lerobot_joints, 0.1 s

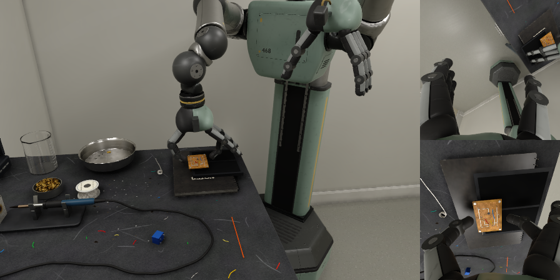R joints 108 -16 -139 45 -57 54 24, 652 42 39, -5 5 -100, -71 70 8, 58, tips 0 -38 136, 23 102 129, 0 37 137, -23 102 129. L joints 142 21 -145 69 -84 54 -153, 596 312 282, 0 0 -100, 0 -100 0, 126, tips 0 76 145, 23 -74 147, 0 -74 147, -23 -74 147. Torso joints 655. Camera 1200 501 433, -72 -55 -43, -61 79 0
{"right_j1.pos": 108.5, "right_j2.pos": -15.7, "right_j3.pos": -138.9, "right_j4.pos": 44.7, "right_j5.pos": -57.0, "right_j6.pos": 53.5, "right_j7.pos": 23.5, "right_grip.pos": 46, "right_thumb_x.pos": 0.0, "right_thumb_y.pos": -38.4, "right_thumb_z.pos": 136.0, "right_index_x.pos": 23.0, "right_index_y.pos": 102.1, "right_index_z.pos": 129.3, "right_middle_x.pos": 0.0, "right_middle_y.pos": 36.9, "right_middle_z.pos": 137.4, "right_ring_x.pos": -23.0, "right_ring_y.pos": 102.1, "right_ring_z.pos": 129.3, "left_j1.pos": 141.9, "left_j2.pos": 21.0, "left_j3.pos": -144.7, "left_j4.pos": 69.2, "left_j5.pos": -84.1, "left_j6.pos": 53.8, "left_j7.pos": -153.0, "left_grip.pos": 100, "left_thumb_x.pos": 0.0, "left_thumb_y.pos": 75.7, "left_thumb_z.pos": 144.9, "left_index_x.pos": 23.0, "left_index_y.pos": -74.1, "left_index_z.pos": 146.5, "left_middle_x.pos": 0.0, "left_middle_y.pos": -74.1, "left_middle_z.pos": 146.5, "left_ring_x.pos": -23.0, "left_ring_y.pos": -74.1, "left_ring_z.pos": 146.5, "t1.pos": 655.0}

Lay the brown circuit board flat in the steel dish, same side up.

{"right_j1.pos": 107.7, "right_j2.pos": -15.8, "right_j3.pos": -139.0, "right_j4.pos": 44.4, "right_j5.pos": -56.7, "right_j6.pos": 53.0, "right_j7.pos": 23.6, "right_grip.pos": 46, "right_thumb_x.pos": 0.0, "right_thumb_y.pos": -39.3, "right_thumb_z.pos": 136.6, "right_index_x.pos": 23.0, "right_index_y.pos": 102.1, "right_index_z.pos": 129.6, "right_middle_x.pos": 0.0, "right_middle_y.pos": 36.6, "right_middle_z.pos": 137.6, "right_ring_x.pos": -23.0, "right_ring_y.pos": 102.1, "right_ring_z.pos": 129.6, "left_j1.pos": 141.9, "left_j2.pos": 21.0, "left_j3.pos": -144.7, "left_j4.pos": 69.2, "left_j5.pos": -84.1, "left_j6.pos": 53.8, "left_j7.pos": -153.0, "left_grip.pos": 100, "left_thumb_x.pos": 0.0, "left_thumb_y.pos": 75.7, "left_thumb_z.pos": 144.9, "left_index_x.pos": 23.0, "left_index_y.pos": -74.1, "left_index_z.pos": 146.5, "left_middle_x.pos": 0.0, "left_middle_y.pos": -74.1, "left_middle_z.pos": 146.5, "left_ring_x.pos": -23.0, "left_ring_y.pos": -74.1, "left_ring_z.pos": 146.5, "t1.pos": 655.0}
